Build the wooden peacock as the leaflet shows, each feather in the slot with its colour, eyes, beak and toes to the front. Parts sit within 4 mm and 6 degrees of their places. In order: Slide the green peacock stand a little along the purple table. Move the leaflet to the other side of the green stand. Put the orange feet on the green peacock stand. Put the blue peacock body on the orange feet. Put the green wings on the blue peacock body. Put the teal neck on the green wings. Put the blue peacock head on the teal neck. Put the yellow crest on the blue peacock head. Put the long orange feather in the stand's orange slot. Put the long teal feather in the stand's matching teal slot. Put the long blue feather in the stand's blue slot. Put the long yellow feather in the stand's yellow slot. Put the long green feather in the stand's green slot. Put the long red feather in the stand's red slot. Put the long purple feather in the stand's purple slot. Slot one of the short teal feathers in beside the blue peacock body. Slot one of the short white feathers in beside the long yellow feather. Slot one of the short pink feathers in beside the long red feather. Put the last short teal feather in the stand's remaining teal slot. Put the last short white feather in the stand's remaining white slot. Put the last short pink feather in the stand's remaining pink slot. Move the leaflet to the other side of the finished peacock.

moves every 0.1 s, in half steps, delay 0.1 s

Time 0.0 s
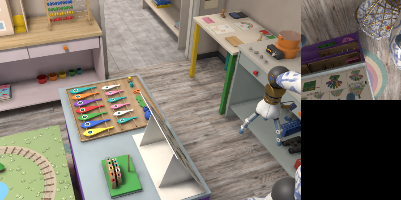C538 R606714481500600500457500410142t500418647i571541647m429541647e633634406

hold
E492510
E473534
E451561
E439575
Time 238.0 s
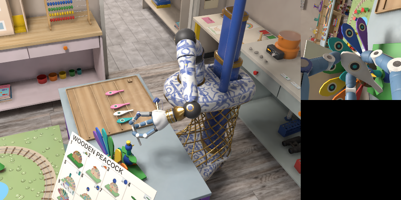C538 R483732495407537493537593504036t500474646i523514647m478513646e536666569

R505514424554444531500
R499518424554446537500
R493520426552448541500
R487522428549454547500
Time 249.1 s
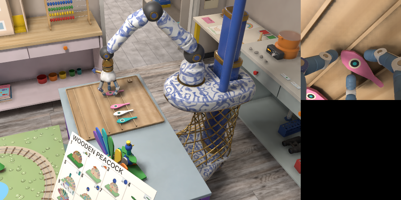C538 R440776618499600499581501559048t500468646i528516647m473516647e499656623

hold
hold
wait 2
Rt500502500i498499500m503498500
Rt500505500i496498500m504497500
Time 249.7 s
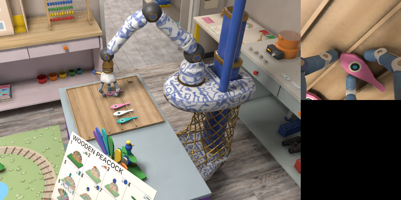C538 R440777618499600499581501559047t500469646i528516647m473516647e498657623

Ri496498500m504497500
Rt500505500i496498500m505497500
Rt500505500i496498500m505497500
Rt500501500i499500500m501500500
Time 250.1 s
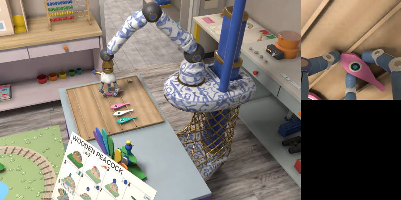C538 R440777618499600499581501559037t500474647i524514647m478512647e498657623

Rt500503499i495497498m505498498
Rt500505498i492496497m507496497
hold
R500496500t500505498m507497497
R500490500m507498497
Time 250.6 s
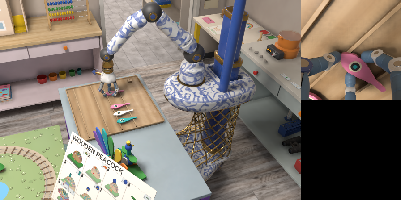C538 R440777618499600499581501559036t500474647i523513646m478511647e498657623

R500482500
R500476500
R500472500
R500470500
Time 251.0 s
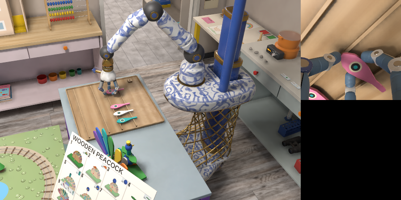C538 R440773618499600499581501559035t500475646i523513646m478511646e501655623

R500474500
R502480500i493496497m507499498
R500488500
hold
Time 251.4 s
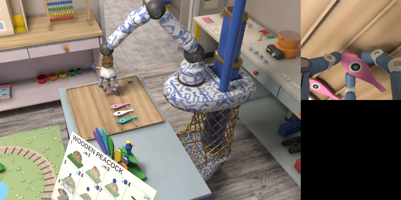C538 R440768618499600499581501559035t500475646i524513646m478512646e503653623

hold
hold
R506496484498498500500
R512492464494496502500
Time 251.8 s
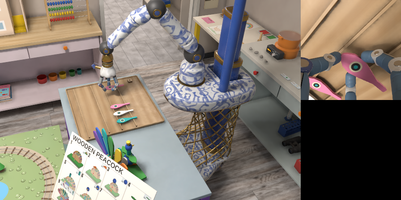C538 R441768617499600498581502559035t500475646i524513646m479512646e503652623

R523486436490494504500e522484500
R533482414486492504500
R541478397482488506500
R545476387478484508500
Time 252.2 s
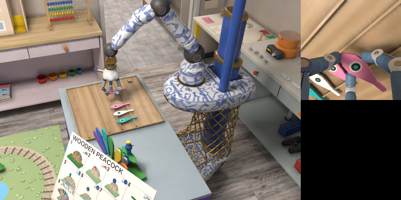C538 R448764599496599488576511564035t500475646i524513646m479512646e510648622

R549476385478480508500
R551476385478476508500
R555478385476474510500
R555478385476474514500
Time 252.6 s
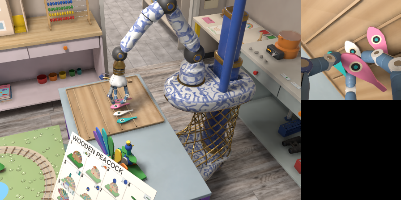C538 R459759573492596472563527573035t500475646i524513646m479512646e517644620

R557478387476474516500
R559480387476474516500e508496504
R559482387478476518500e500500502
R559482387478478520500
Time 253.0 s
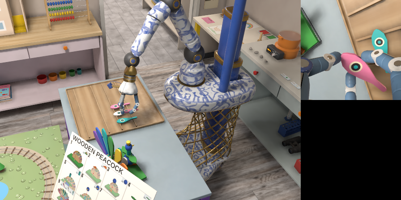C538 R472754548488588455544546577035t500475646i524513646m479512646e520643619

R559484385478480524500
R559484385478482526500
R559486385478484528500m506500498
R557486383480486532500
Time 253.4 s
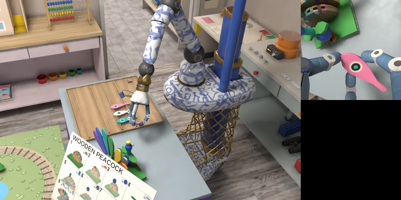C538 R485751523479577440523564574035t500475646i524513646m479512646e518645614

R555488381482490536500
R553490381483492542500
R548492379487496548500t500502499i491498497m507498498
R542494377489500552500
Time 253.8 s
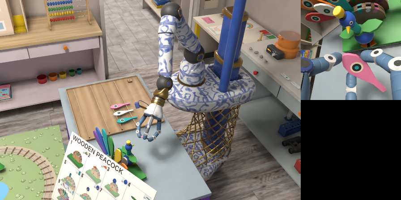C538 R496748496462561430498574567035t500477646i524512646m479513646e522650595

R530498376493504558500m507497498
R515500378497508566500i492499498
R499506386501510570500
R483510400505514572500i492498498
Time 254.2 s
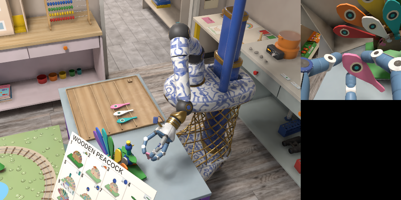C538 R499748470436537432467567567035t500477645i524513646m478512646e531667570

R465512418507516570500t500501500
R451514435509518564500i491498497
R449514457509514552500m508499497
R454516477508510540500
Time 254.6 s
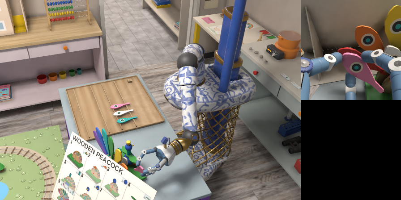C538 R489750456419508442451543576034t500476646i523513646m478512646e539692554

R466514494506506526500
R478512504502504512500
R488506506500502504500
R492504506500500502500m508500498
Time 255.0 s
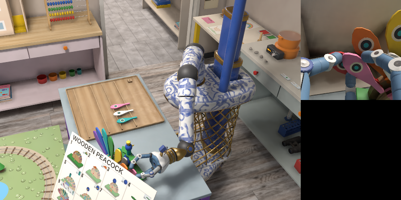C538 R484752456416500445449535579034t500476646i523513646m478512646e539699552

hold
hold
R500500500
hold
R500500500502500500500
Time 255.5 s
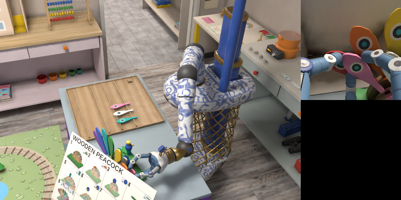C538 R483752456416499445448534578035t500476646i523513646m478513646e539699552

R500502502508500502500i491499497
R498502502512502504500t501500500m508499497
R498502502510502504500
R498502502
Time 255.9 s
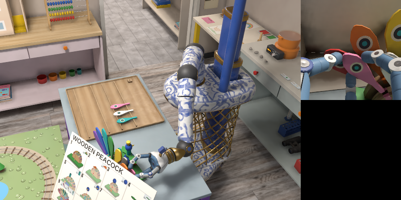C538 R483753456416501446448528581035t500476646i523514646m478513646e539699552

R498504504
R496506506
R496506508
R496504508
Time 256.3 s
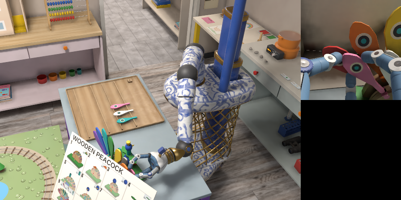C538 R482754458416501446448527581035t500476646i523514646m478513646e538699552

R496504506
R496504506
hold
hold
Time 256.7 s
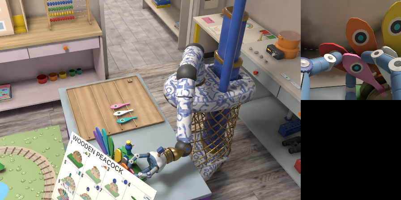C538 R482755459416501446448528581035t500476646i523514646m478513646e538699552

hold
R498504504
R496506508
R496504506
hold
